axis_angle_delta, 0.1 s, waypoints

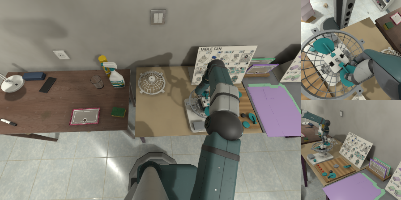R 297 612 169, 55 9 -83, -79 -28 -55, 4, tips 15 33 123, 21 56 124, 4 50 124. Base. Head 90 65. Camera -60 234 884, 0 42 -91, 100 0 0

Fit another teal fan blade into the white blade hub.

position: 0.2 0.0 -1.0; rotation: 0.81 -0.41 -0.41 1.2; gripper: 0.0; thumb: 0.0 1.1 -0.3; index: 0.0 -0.2 -0.1; middle: 0.1 -0.7 -0.4
base: 0.0 0.0 0.0
head: -0.2 0.0
